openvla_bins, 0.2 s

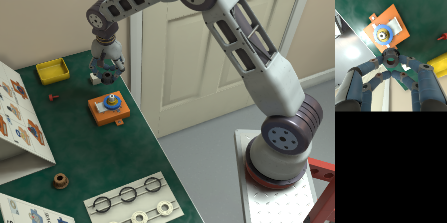R -196 -132 1454, -5 60 80, -99 -13 3, 29, tips 18 -22 146, 18 22 146, -18 7 141, -18 -7 141. Camera 1165, 6 -63 -77

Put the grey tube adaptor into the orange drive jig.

138 151 118 127 149 153 27 128 126 129 128 130 129 128 130 129 128 127 129
